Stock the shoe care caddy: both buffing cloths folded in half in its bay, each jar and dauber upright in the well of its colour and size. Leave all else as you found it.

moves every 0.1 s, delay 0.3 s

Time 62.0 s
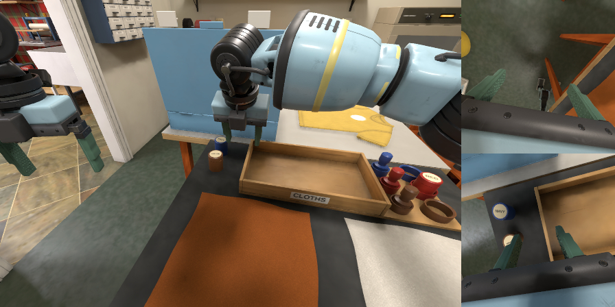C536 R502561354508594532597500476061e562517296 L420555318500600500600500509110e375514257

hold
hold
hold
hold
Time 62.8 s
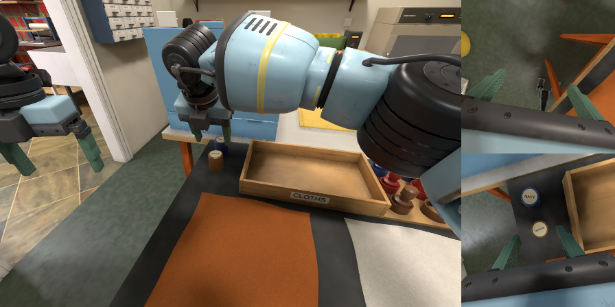C536 R487561355508594533597500476064e546518295 L420555318500600500600500509110e375514257

R500520502
R500513500
R500506500
R500502500
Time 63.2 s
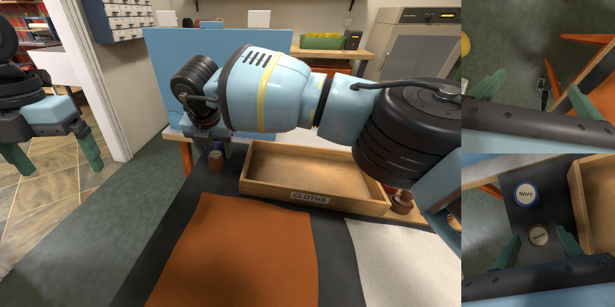C536 R487574357508594533597500476064e546524297 L420555318500600500600500509110e375514257

hold
R500500500500500500465
hold
hold
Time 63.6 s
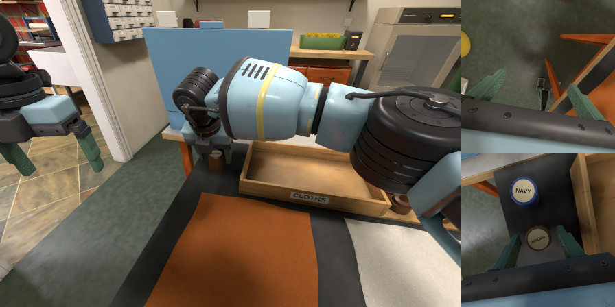C536 R487578357508594533597500476064e547526297 L420555318500600500600500509110e375514257

hold
hold
hold
hold
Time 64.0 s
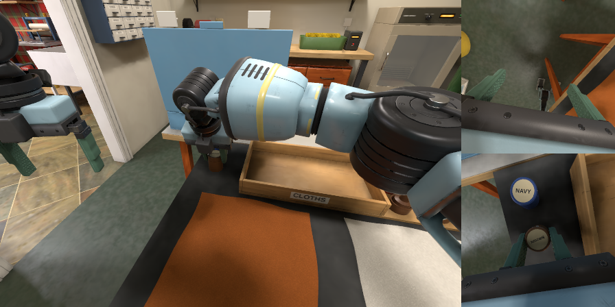C536 R487578357508594533597500476039e547526297 L420555318500600500600500509110e375514257

hold
R500479500
R500457500
R503447498
R510452496
R526468492500501500500
R541486488500502500500
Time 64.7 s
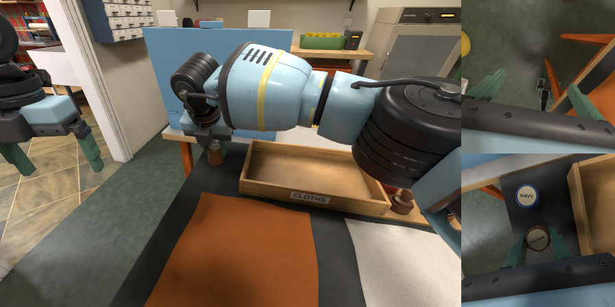C536 R487569357508594533597500476038e546522296 L420555318500600500600500509110e375514257

R549497485500503500500
R550499484
R550501483499502500500e554496492
R550501483499503499500
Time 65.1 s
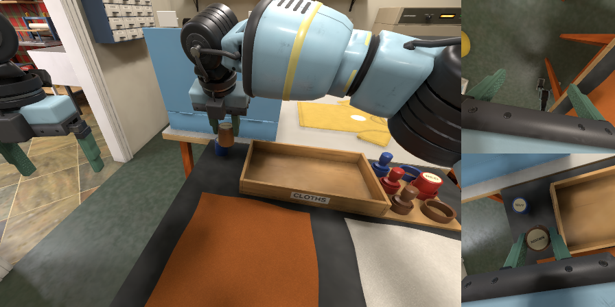C536 R497555353509594534597500475038e557514295 L420555318500600500600500509110e375514257

R551501483
R550501483499502500500
R551501484499502500500
R550501484500503500500
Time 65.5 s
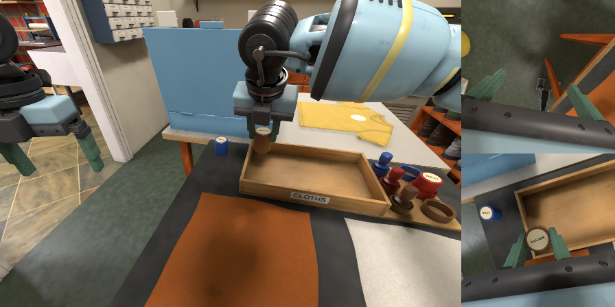C536 R518555346510594533596500471038e580513292 L420555318500600500600500509110e375514257

R550501483e543504476
R550500483500502500500e542504473
R550500483499502500500
R550500484499503499500
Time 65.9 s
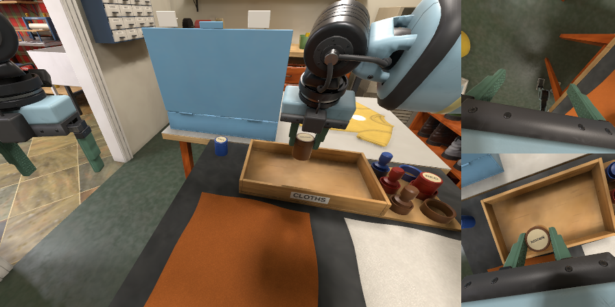C536 R537555340511594533595500469038e600515284 L420555318500600500600500509110e375514257

R550500484
R550500483500502500500
R550500483500503500500
R550500483
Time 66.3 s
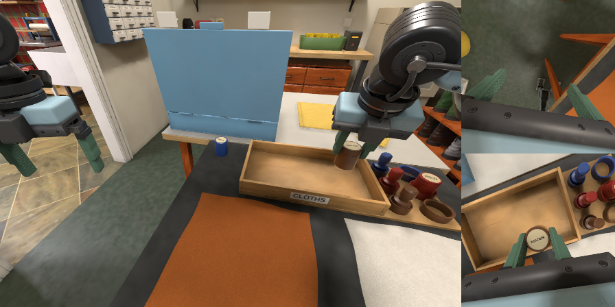C536 R561556331512594532594500465038e617518272 L420556318500600500600500509110e375514258

R550501483499502500500
R549501484499502500500
R549500484500503500500
R546500484
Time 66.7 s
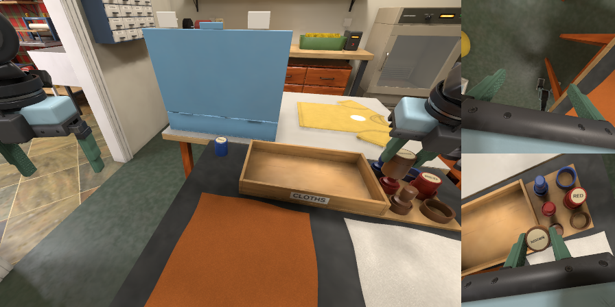C536 R580556325513594532593500463038e630525257 L420556318500600500600500509110e375514258

R529500490
R510500497
hold
hold
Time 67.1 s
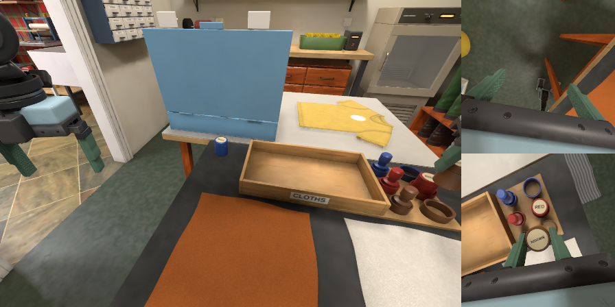C536 R603556317513594532592501460038e638532242 L420556318500600500600500509110e375514257

R500512499
R500524499
R500529499
R500528500
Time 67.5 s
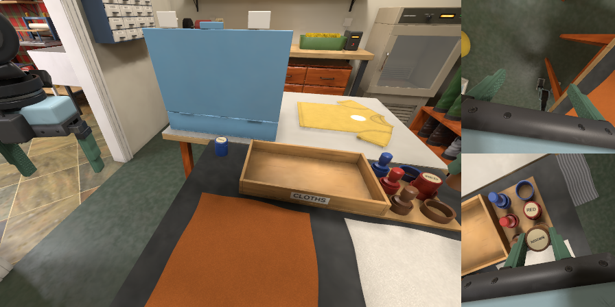C536 R606556316514594531592500460038e639533241 L420556318500600500600500509110e375514257

R500525500
R500521500
R500519499
R500517499
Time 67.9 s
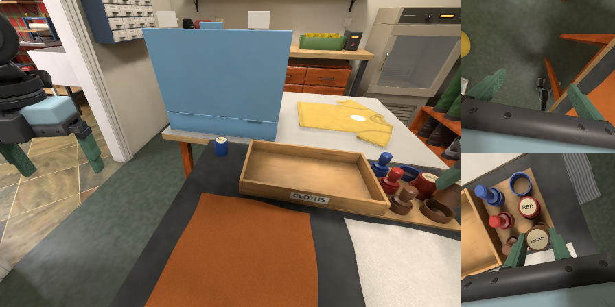C536 R606567316514594531591500460038e640536238 L420556318500600500600500509110e375514257

R500510500
hold
R500502500
hold
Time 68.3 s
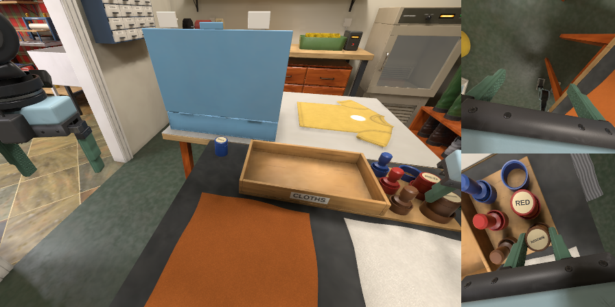C536 R606576316514594531592500460038e641538236 L420556318500600500600500509110e375514258

R500502500499500500513
hold
hold
hold
R500496500
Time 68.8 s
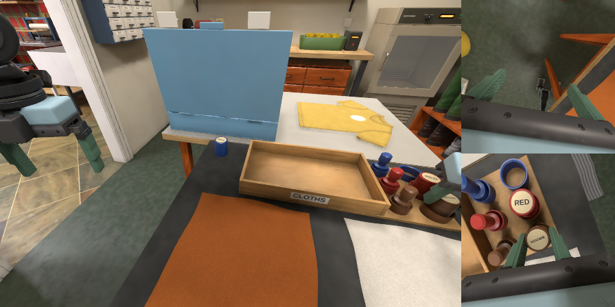C536 R606576316514594531591500460041e641538236 L420556318500600500600500509110e375514258

R500477500
R496458502
R482461509501499499500
R466476517502497499503e487482531
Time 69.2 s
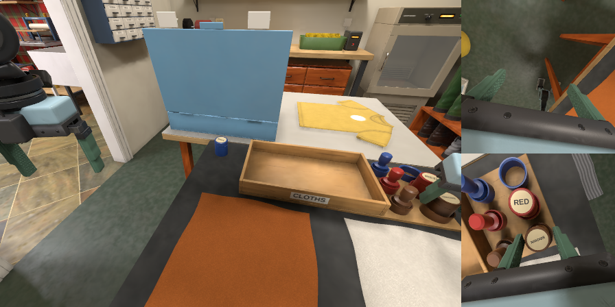C536 R606576316514594531591500460051e641538237 L420556318500600500600500509110e375514258

R456490523502496499500
R451497524502496500500
R450501525502496500500
R450501525502496500500
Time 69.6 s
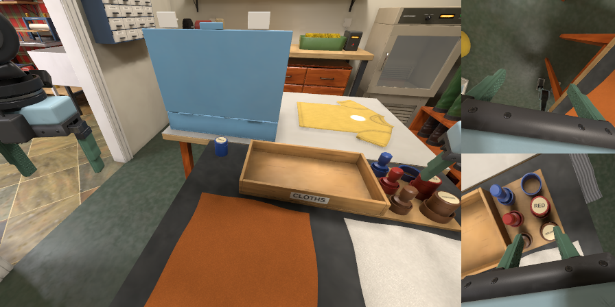C536 R598562319514594533592500462054e638532245 L420556318500600500600500509110e375514258

R450501525502496499500e471486537
R450501524502495500503
R449501525503495500500
R449501525503496500500
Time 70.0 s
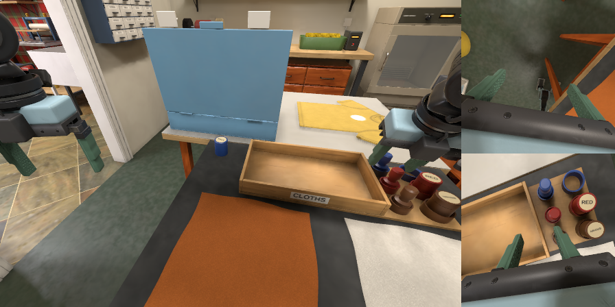C536 R577561330512593536594500467054e628527262 L420555318500600500600500509110e375514257

R450501525503496500500
R450500525502495500500
R450501524502495500500
R449500525503495499503e456494522
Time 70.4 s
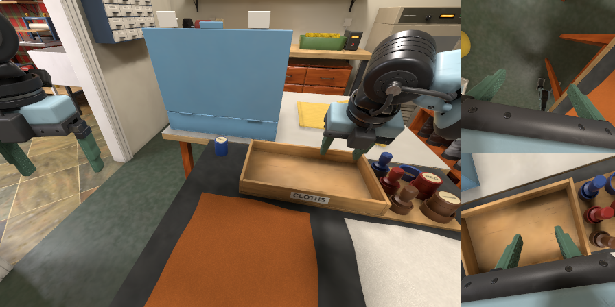C536 R556561341511591539596500473057e613522278 L420555318500600500600500509110e375514257

R449500525503496499500
R449500525503496500500
R451501524502495500500
R450501525503495500500
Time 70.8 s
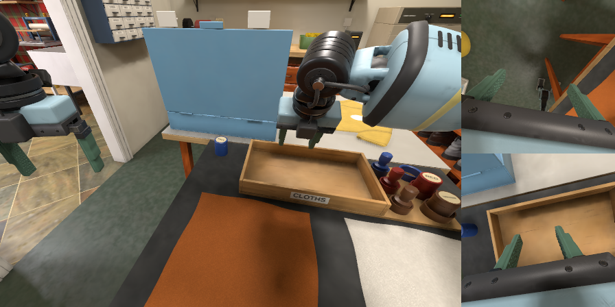C536 R535562352509590543598500480060e595521289 L420555318500600500600500509110e375514257

R450500524503496500500
R451500524503496500504
R453500523502496500500
R455500523502496500500
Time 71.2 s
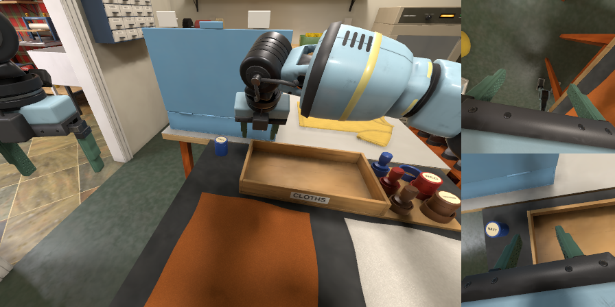C536 R516562362507589545599500485060e573521296 L420555318500600500600500509110e375514257

R470500516502497499500
R488500507
hold
hold
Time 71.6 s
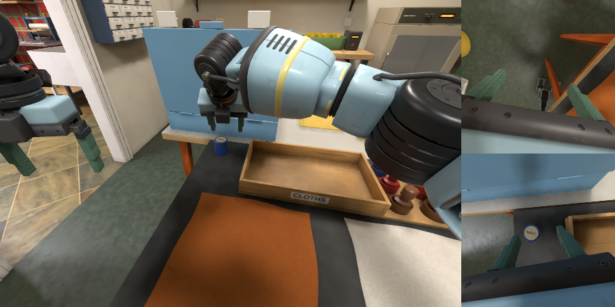C536 R495562372504588548600500491064e548523297 L420555318500600500600500509110e375514257

hold
hold
R501522501
R503542502
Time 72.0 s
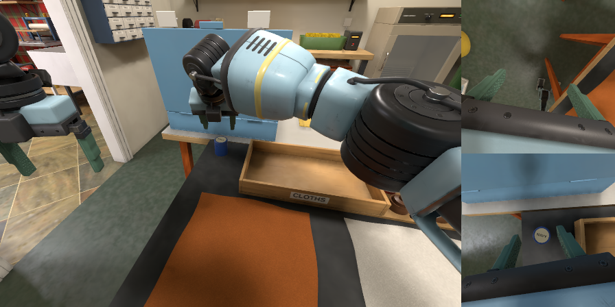C536 R490562375504587549600499493064e543524296 L420555318500600500600500509110e375514257

R502541502
R501524501
R500510500
hold
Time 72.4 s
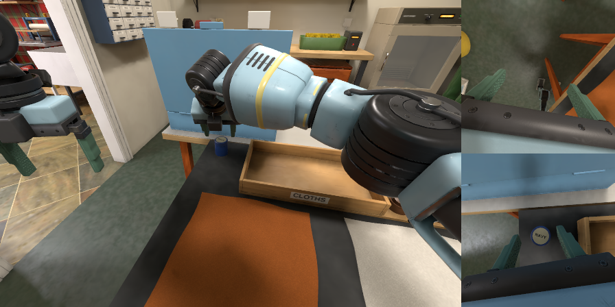C536 R490571375504587550600499493064e545528297 L420555318500600500600500509110e375514258

hold
R500501499500500500465
hold
R500500500
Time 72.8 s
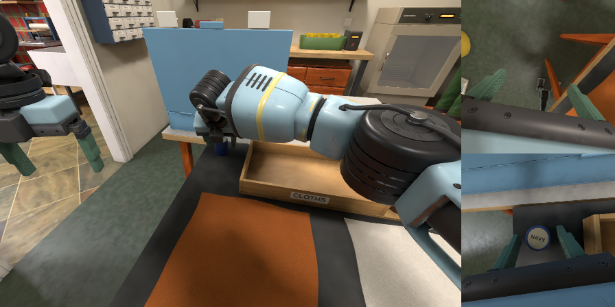C536 R490577376504587550600499493064e545531298 L420555318500600500600500509110e375514257

hold
hold
hold
hold
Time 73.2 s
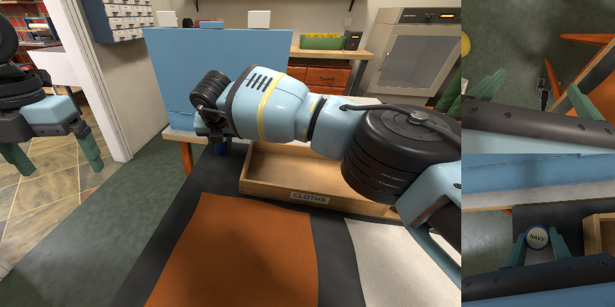C536 R490577376504587550600499493039e546531298 L420555318500600500600500509110e375514257

hold
R500478500
R501456500
R504446499
R510452497
R527469495500501500500
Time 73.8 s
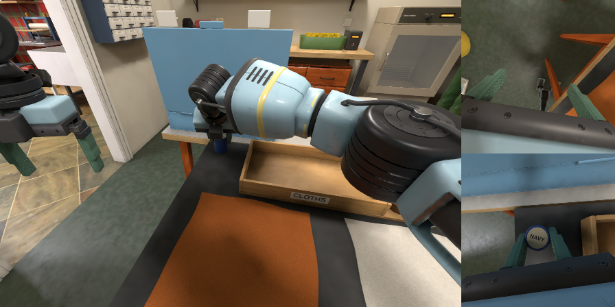C536 R490571376504587550600500493039e545530297 L420555318500600500600500509110e375514257

R543487491500502500500
R552497489
R552500488500502500500
R552501488500502500500
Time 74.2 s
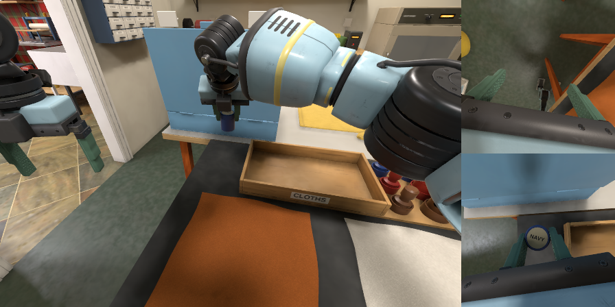C536 R498554374505586550600499492039e550520296 L420556318500600500600500509110e375514258

R551501488499502500500
R552501488499503500500
R552501488
R552501488500502500500e544500483
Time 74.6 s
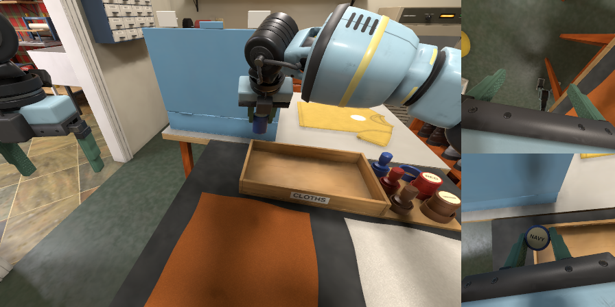C536 R520554368506586550599500489039e574519295 L420555318500600500600500509110e375514257

R552500488500502500500
R551500488499503500500
R552501488499503500500
R551500488500502500500
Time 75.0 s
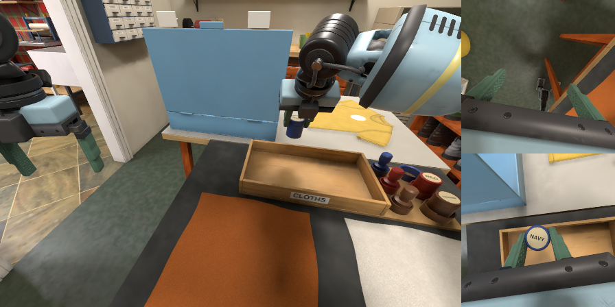C536 R542555363507586550599500486039e594520289 L420556318500600500600500509110e375514257

R551500488500502500500
R551500488500502500500
R551500489500502500500
R551500489500502500500e526504472
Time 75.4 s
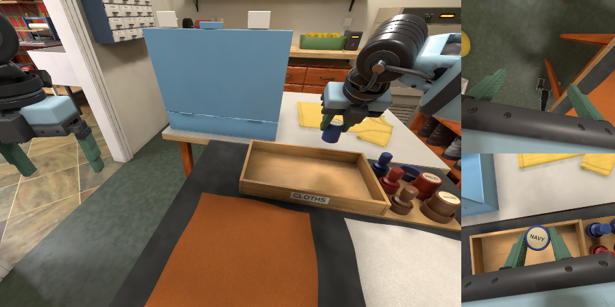C536 R564555357509586549598500483039e611522279 L420556318500600500600500509110e375514257

R551501488499502499500
R551500487499502499500
R551500488500503500500
R552500488500503500500
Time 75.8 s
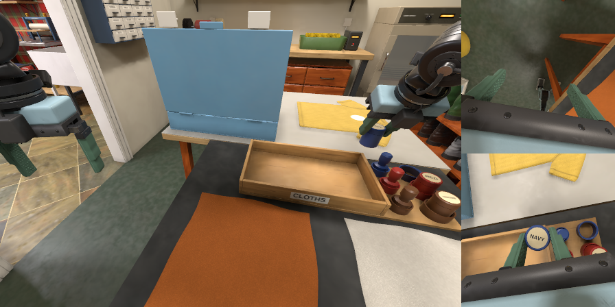C536 R586555352510586549598500480039e624525267 L420556318500600500600500509110e375514257

R547500489500502500500
R529500493
R511500497
hold
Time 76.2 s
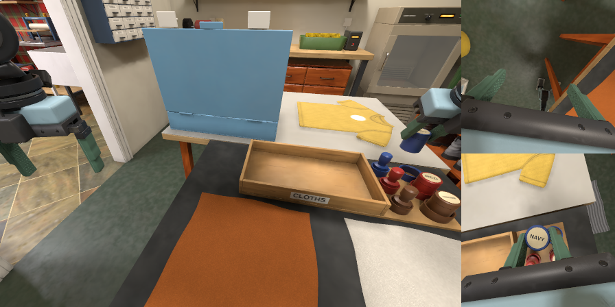C536 R608555347512587548597500476039e632529255 L420556318500600500600500509110e375514257

hold
R499512500
R500524500
R500530500
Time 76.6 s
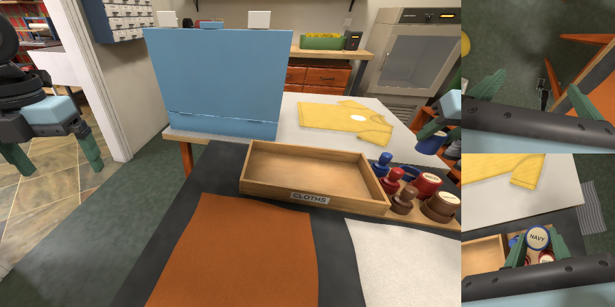C536 R613555345512587548597500476039e635531251 L420556318500600500600500509110e375514257

R500528500
R500525499
R500521499
R500520500
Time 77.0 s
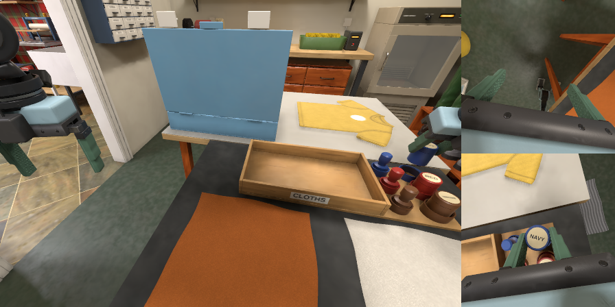C536 R613565345512587548597500476039e635533250 L420556318500600500600500509110e375514257

R500518500
R500512500
hold
hold
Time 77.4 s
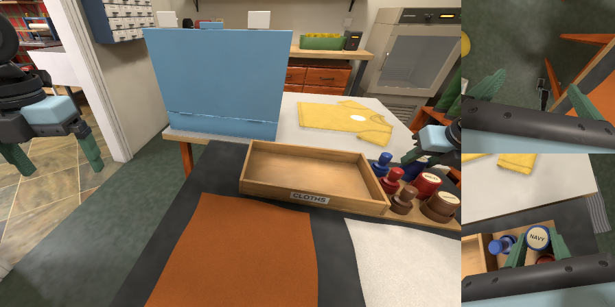C536 R613575345512587548597500476039e636536249 L420556318500600500600500509110e375514258

R500503500499500500512 L516501497500508500494
R500499500 L531501494500516500488
R500479501e498491502 L538501492500519500500e507500507
R498459500500501500500 L537501492500519500495e515494512
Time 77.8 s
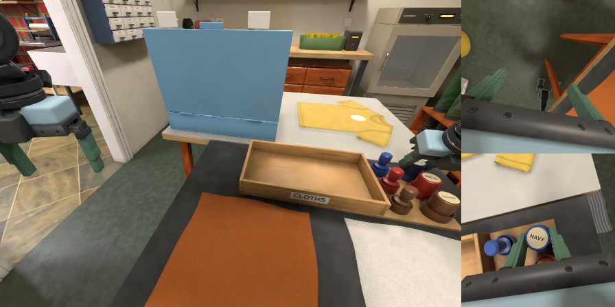C536 R613576345512586549597500476039e637537249 L420556318500600500600500508109e375514258

R491460494499505501500 L537501492500519500500
R484474488497510503500 L538501492500520500494
R479488484496514505500 L537502492499519500500
R474495481495516505500 L536501492499519500494
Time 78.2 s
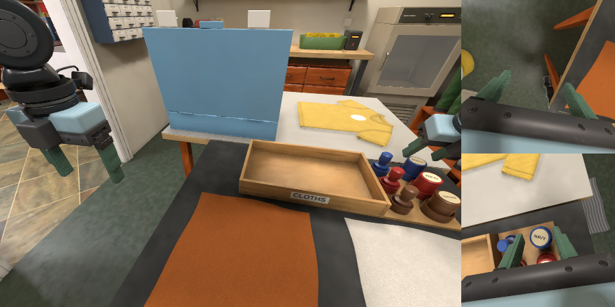C536 R612565345513587548597500474051e636533250 L436556315500600500598500480093e380512262

R472498480495516505500 L537501492500519499500
R472499480495516506500 L537502492500519499494e522495513
R473500479495517506500 L537501493500519500500
R473499480495517506500 L537501493500519500494
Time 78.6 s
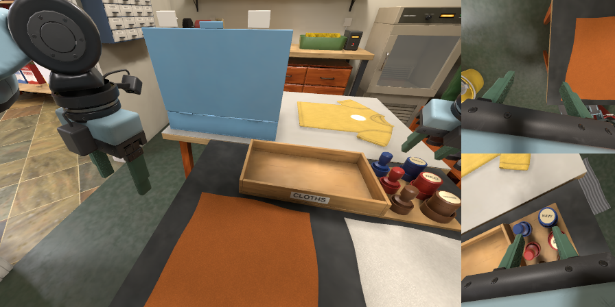C536 R602560337516591540589504455051e634530253 L452556311499600500588501452081e388511268

R472499480495517506500 L537502492500519499500
R471499480495517506497 L537502492500519499494
R471499479495517506500 L537501492500519500500
R471499479495516506500e491491510 L537501492500519500495e530497510
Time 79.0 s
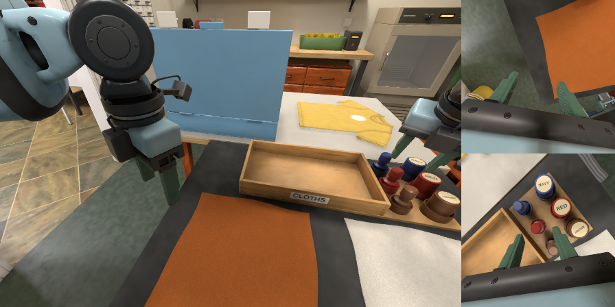C536 R591560329516594529575508434051e631528257 L468557308500600500571500429069e398510274

R472499480494516506500e491491510 L537501492500519500500
R472499480495517506500e491493510 L536501492500519499494
R471500480495517506500e492494509 L537501492500519499500
R471499480495517506500 L537502492500519500494
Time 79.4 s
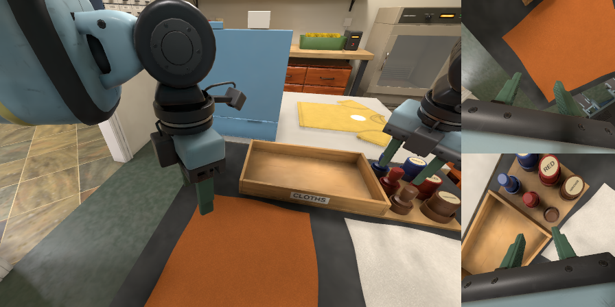C536 R578559320513597519555508417048e628525262 L484558304500600500548500412058e410510280

R471498480495517506500 L537502492500519500500
R471499480495517506500 L535502493500518499500
R471499480495516506500 L521501496500511499500
R472499481495515506500 L507500498
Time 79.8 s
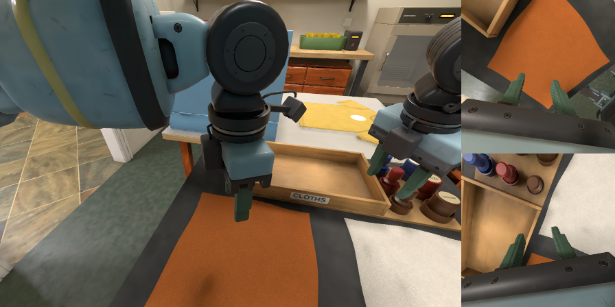C536 R566559312508599508532505405048e624522266 L500558301499600500521500402046e424510283

R482499488497510504500
hold
hold
hold
